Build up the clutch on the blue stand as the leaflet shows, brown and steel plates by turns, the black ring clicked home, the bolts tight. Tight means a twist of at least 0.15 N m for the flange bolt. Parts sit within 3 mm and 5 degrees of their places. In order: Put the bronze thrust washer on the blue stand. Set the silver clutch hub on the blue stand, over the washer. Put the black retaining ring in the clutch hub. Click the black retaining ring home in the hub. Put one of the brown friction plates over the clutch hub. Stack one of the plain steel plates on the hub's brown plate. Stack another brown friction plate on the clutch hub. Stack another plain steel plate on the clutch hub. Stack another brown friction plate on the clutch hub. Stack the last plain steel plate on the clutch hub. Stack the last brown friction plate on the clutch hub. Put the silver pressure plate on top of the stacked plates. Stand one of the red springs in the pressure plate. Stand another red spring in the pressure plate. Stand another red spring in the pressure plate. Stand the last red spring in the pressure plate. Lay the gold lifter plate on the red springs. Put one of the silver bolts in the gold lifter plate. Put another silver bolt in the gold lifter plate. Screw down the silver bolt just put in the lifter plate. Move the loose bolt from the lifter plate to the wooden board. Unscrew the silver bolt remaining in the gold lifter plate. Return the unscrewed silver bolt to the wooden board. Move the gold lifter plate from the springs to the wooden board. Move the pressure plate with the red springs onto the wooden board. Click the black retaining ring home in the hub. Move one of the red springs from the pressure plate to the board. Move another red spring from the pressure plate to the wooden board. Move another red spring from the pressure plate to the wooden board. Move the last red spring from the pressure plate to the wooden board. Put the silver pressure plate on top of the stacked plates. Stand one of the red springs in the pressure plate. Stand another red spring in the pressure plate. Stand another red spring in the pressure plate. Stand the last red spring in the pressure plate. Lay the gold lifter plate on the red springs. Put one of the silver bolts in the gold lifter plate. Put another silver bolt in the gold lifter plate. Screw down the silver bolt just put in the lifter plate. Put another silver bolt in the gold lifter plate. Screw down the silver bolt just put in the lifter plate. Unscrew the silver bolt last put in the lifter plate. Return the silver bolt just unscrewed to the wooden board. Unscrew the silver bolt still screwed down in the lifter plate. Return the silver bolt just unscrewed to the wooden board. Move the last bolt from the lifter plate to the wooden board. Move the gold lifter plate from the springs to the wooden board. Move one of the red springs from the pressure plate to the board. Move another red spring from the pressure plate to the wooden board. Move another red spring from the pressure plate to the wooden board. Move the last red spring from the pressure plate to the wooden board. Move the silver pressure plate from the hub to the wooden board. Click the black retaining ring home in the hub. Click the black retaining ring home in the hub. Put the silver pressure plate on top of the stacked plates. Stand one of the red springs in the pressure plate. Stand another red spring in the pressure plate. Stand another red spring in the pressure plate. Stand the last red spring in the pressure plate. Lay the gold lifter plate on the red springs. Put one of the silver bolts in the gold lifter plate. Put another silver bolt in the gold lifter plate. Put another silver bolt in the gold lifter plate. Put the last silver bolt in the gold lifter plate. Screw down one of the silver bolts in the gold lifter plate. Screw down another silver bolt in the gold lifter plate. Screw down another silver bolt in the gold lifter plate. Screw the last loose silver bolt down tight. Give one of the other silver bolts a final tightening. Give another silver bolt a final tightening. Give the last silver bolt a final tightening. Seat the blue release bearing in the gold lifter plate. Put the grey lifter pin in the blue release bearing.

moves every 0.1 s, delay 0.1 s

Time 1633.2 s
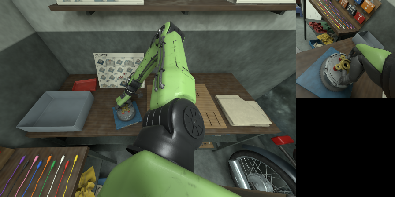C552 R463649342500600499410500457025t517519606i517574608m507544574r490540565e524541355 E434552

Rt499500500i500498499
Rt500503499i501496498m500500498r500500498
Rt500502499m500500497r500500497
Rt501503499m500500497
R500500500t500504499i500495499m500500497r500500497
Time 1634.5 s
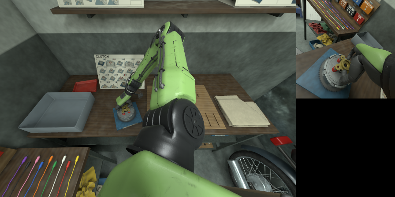C552 R463649342500600499410500457023t516520607i517573608m507544565r490541557e524542355 E434552

hold
Rm500501499r500501499
hold
hold
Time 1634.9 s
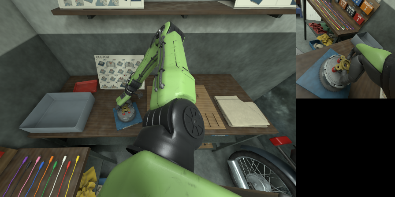C552 R463649342500600499410500457024t516520607i517573608m507545563r490543555e524541355 E434552

hold
hold
hold
R496495511499503500500
R494492522497506501500
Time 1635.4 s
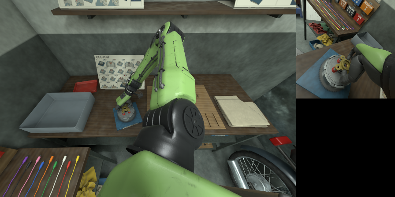C552 R462649343500600499410500457024t516520607i517573608m507545563r490543555e524541355 E434552

R500494534497509501500
R509500542498511501500
R519507544499511500500
R527513541499511499500
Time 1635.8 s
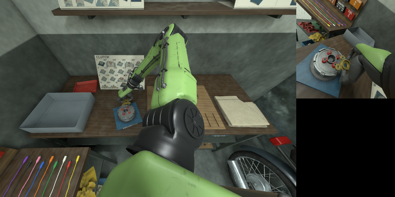C552 R464648358498600496405497470024t516520607i517573608m507545563r490543555e528543355 E434552

R532516537500511499500
R535517533501512499500
R537516531502512499500
R539515529502511499500
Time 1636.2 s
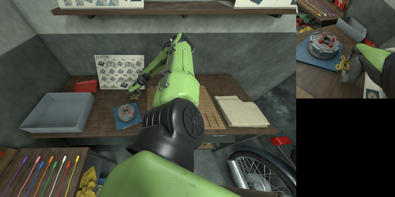C552 R478654374499600495401498487024t516520607i517573608m507545563r490543555e536550353 E434552

R541514528501511499500
R543513526501512499500
R544513524501513499500
R544513521501513499500
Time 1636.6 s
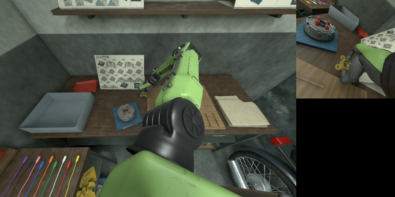C552 R497660386499600497400499504024t516520607i517573608m507545563r490543555e546557350 E434552

R541513516501513500500
R536513511502512500500
R528512507502510499500
R520510504501507499500
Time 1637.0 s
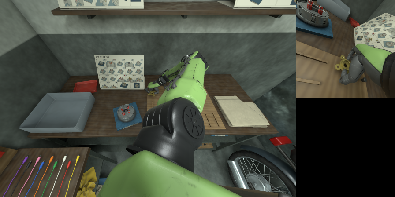C552 R513667392498600499403499523024t516520607i517573608m507545563r490543555e554565346 E434552

R512507502501505500500
R506504501501503500500
R503502500
hold
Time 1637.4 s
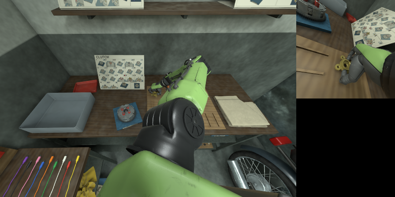C552 R518669393499600500404499529024t516520607i517573608m507545563r490543555e558568343 E434552

hold
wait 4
Rt501505498i500495499
hold
R500502500e499502501
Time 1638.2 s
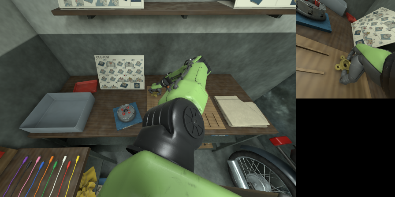C552 R519669393499600501404499529024t517520607i517573608m507545563r490543555e558568343 E434552

R500503500e499504501
R500504500e500504500
R500503500e500504500
R500503500e500504500
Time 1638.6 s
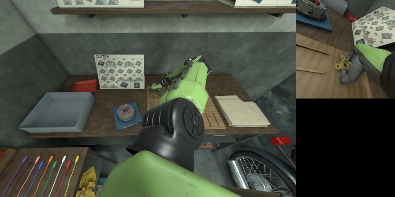C552 R519669393499600500404499529024t517520606i516573609m507545563r490543555e558568343 E434552

R499503500e500504500
R499503499e500503500
Re500502500
hold
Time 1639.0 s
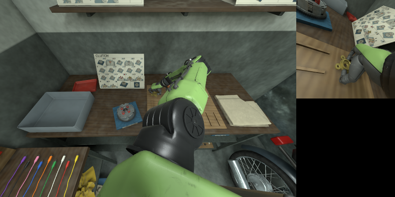C552 R518669393499600500404499529024t517520606i516573609m507545563r490543555e558568343 E434552

hold
R500500500t500502499i501497499
Rt500499500i500499500
R500500500t500498500i500502500
Rt499497500i499503500
Rt499496501i499506500m500500501r500500501
